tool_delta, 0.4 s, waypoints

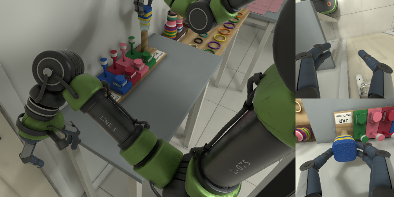R 3 452 986, 0 100 0, -52 0 -85, 49, tips 0 -33 145, 12 33 147, -12 33 147. L -210 497 284, 0 100 0, -73 0 -68, 67, tips 0 43 146, 12 -41 147, -12 -41 147. Base. Camera 689, 2 72 69, 100 -3 0

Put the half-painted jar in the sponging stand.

R501499556500500501485t500516496i500486497m500487497 L500500500500500500501t500500500i500500500m500500500 B500500500
